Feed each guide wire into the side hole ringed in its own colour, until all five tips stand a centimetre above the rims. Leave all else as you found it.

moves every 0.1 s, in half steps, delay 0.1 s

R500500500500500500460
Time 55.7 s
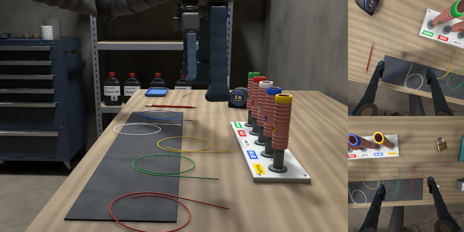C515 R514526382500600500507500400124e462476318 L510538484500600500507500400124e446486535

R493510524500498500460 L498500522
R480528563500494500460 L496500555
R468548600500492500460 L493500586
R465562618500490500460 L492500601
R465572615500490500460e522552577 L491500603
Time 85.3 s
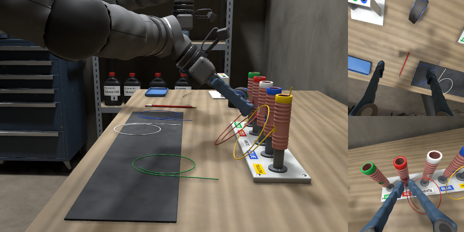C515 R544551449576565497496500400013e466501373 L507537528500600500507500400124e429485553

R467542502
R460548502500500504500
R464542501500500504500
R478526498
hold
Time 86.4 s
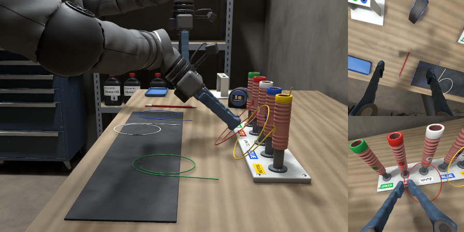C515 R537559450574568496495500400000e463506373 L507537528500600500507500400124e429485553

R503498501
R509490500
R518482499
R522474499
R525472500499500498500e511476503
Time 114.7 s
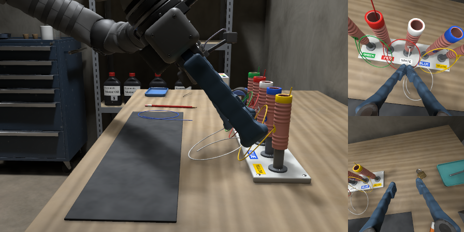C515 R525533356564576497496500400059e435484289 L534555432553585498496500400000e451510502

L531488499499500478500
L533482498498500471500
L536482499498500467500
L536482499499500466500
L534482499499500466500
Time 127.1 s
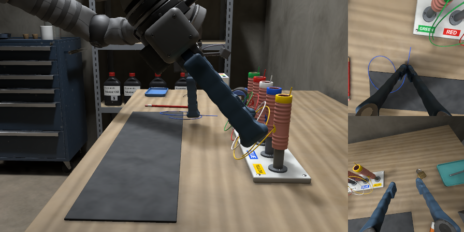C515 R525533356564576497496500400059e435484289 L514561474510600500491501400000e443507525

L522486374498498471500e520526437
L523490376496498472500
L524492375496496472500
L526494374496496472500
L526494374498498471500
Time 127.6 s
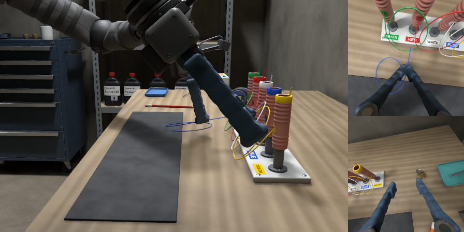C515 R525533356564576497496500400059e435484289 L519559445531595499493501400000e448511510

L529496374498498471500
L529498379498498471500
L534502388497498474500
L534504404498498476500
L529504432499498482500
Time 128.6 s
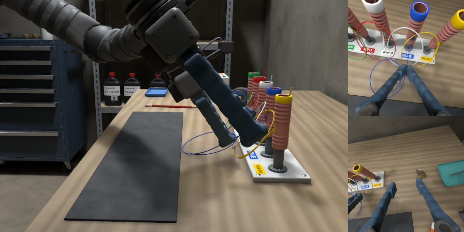C515 R525533356564576497496500400059e435484289 L528559415553585498495500400000e451514488

hold
hold
L507482501
L514468501
L522468502
L523482501
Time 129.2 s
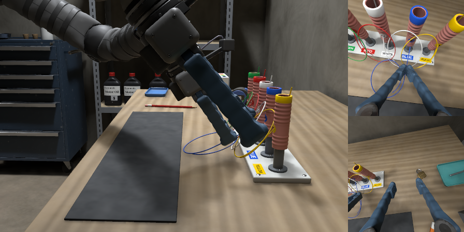C515 R525533356564576497496500400059e435484289 L529556415553585498496500400000e452512487

L525496500
L527500499499500498500
L529496498499500489500
L531488499499500478500
L533484498500500470500
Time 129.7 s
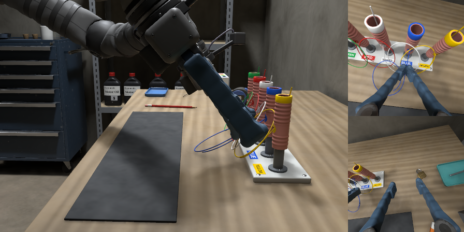C515 R525533356564576497496500400059e435484289 L536554415557582498496500400000e453511486

L536484499499500466500
L535482497499500466500e495504516
L531482499498500467500
L522484499498500476500
hold
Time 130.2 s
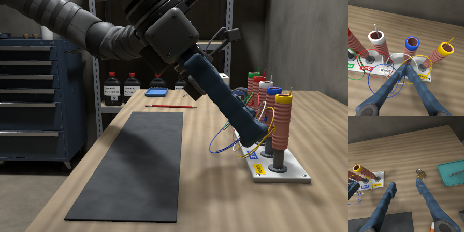C515 R525533356564576497496500400059e435484289 L542551414574567497496500400000e452512488

hold
L502500499
hold
hold
L500500500500500500513
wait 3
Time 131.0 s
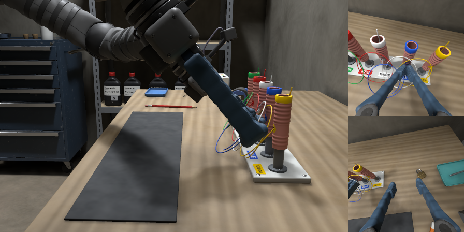C515 R525533356564576497496500400059e435484289 L543550414575566497496500400000e452512489

hold
hold
L493510499
L480526502501500502500
L467542502500500504500
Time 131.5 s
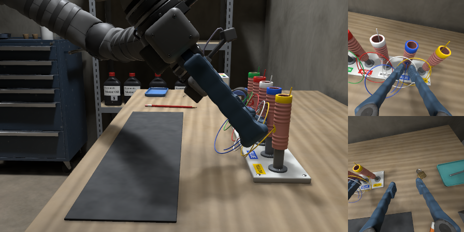C515 R525533356564576497496500400059e435484289 L541553415575566497496500400013e451513489

L460548502
L465542499
L479526500501500502500
hold
L498502501
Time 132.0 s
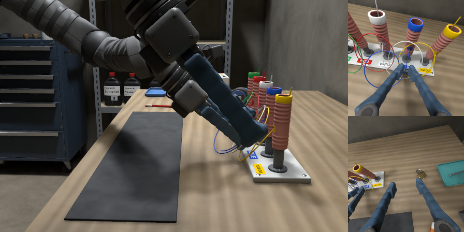C515 R525533356564576497496500400059e435484289 L536559415574567497496500400013e448518490

hold
hold
L500500500500500500487
hold
hold
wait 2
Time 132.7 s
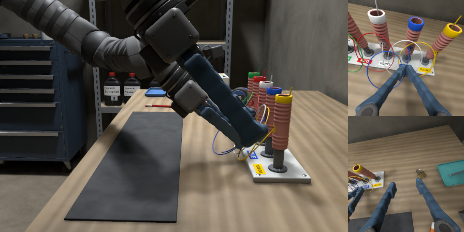C515 R525533356564576497496500400059e435484289 L536559415574567497496500400000e448518490

hold
L504496500
L512486500
L521478500e514480497
L525472500
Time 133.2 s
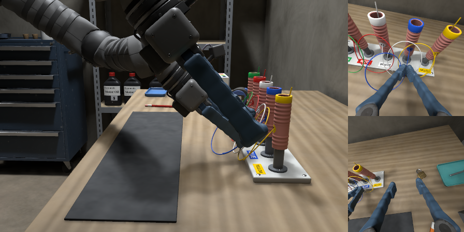C515 R525533356564576497496500400059e435484289 L538557415574567497496501400000e449517490

L527470499499500498500
L526472497
L521476497
L515484498
hold
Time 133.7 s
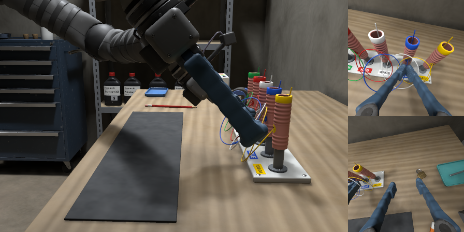C515 R525533356564576497496500400059e435484289 L542552414574567497496500400000e452513488

L503498501
hold
hold
L500500500500500500515
hold
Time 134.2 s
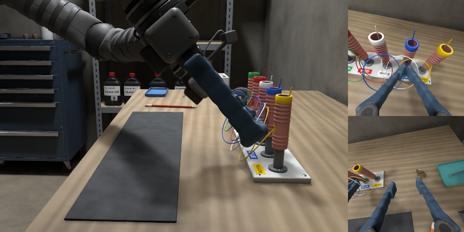C515 R525533356564576497496500400059e435484289 L542552414574567497496500400000e452513488

hold
hold
hold
hold
L498500501
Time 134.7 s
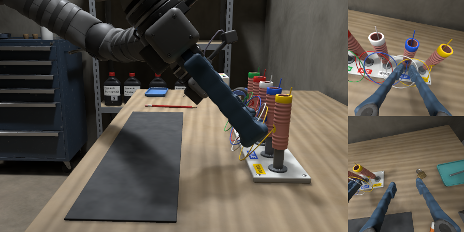C515 R525533356564576497496500400059e435484289 L542552414574567497496500400015e452513488

L485486502
L464470501
L439460502e490512524
L419458502500500500540e484520525
L409460505500500500540e479526523
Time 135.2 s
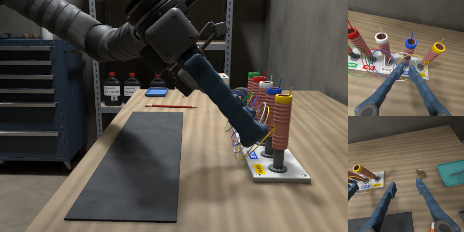C515 R525533356564576497496500400059e435484289 L532545415574567496495500400015e450514492

L402460504500500500540e476530518
L400462505501500502540e474534510
L404462505503498501529e474534503
L431472504
L462484501
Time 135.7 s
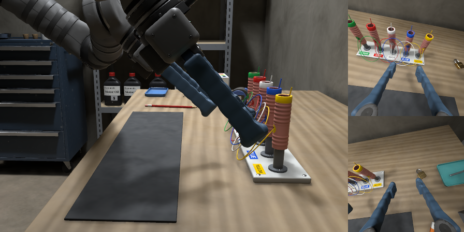C515 R525533356564576497496500400059e435484289 L514538416574567497495500400060e445521495

hold
L497500499500500500500
hold
hold
L500500500
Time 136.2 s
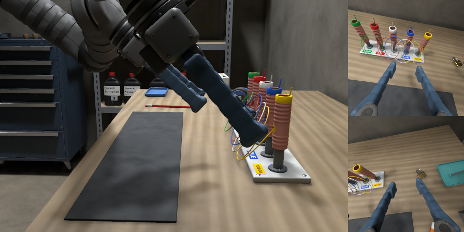C515 R525533356564576497496500400059e435484289 L513538416574567497495500400060e445522494

hold
hold
hold
hold
hold
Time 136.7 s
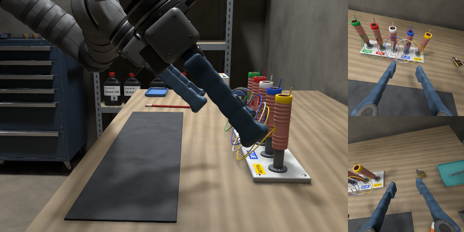C515 R525533356564576497496500400059e435484289 L513538416574567497495500400060e445522494

hold
hold
hold
hold
hold
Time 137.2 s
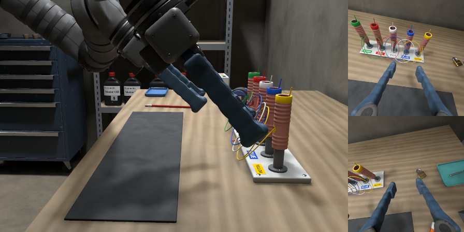C515 R525533356564576497496500400059e435484289 L513538416574567497495500400060e445522494

done
